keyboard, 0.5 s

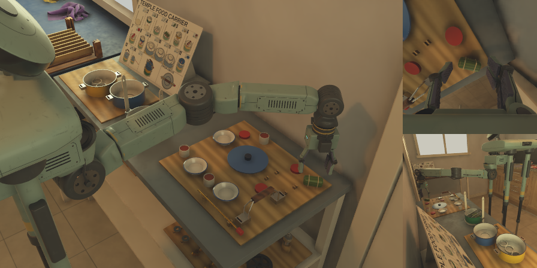R 346 891 935, 0 100 0, 100 0 4, 73. Base. Camera 1742, 0 63 78, 100 0 0

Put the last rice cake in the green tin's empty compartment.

> d1 f32 s1 e3
